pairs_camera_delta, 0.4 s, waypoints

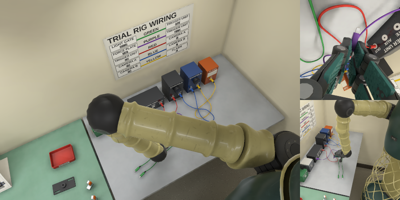R 74 178 1284, 17 -28 94, -57 -81 -14, 8. Base. Camera 1264, -7 -55 -83

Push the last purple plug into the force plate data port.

position x=-79 y=+1 z=+4 rotation rx=+16.1 ry=+4.9 rz=+18.5 grip=-8 | base forward=+0 left=+0 turn_left=+0.0
